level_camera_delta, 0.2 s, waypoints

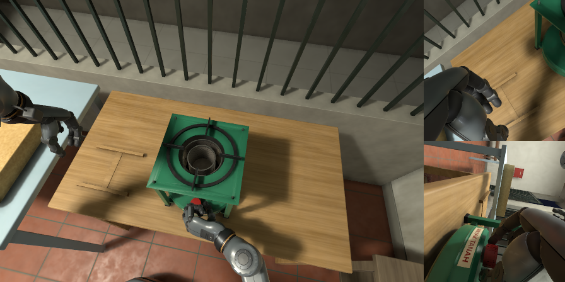R -38 713 163, -14 47 87, -98 -16 -7, 22, tips 17 20 123, 26 74 125, 6 44 74, -13 40 66. L -356 491 258, -2 90 -43, -17 -42 -89, 29, tips 17 -24 124, 26 -69 125, 6 -69 125, -13 -40 66. Base. Camera 1520, 1 87 49, 100 -1 0

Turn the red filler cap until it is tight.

R501497502501460501499t499500500i500498500m500500499r500500500 L501500502500500500501t500500501i500500500m500499499r500500500 B500500500
